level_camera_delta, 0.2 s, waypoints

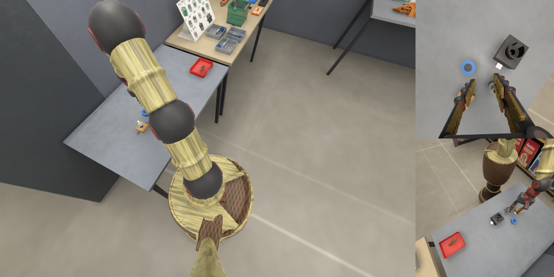R -354 800 650, 3 98 17, 99 -5 14, 46. Camera 937, 0 89 46, 100 0 0

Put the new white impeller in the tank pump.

R468502455489493502500
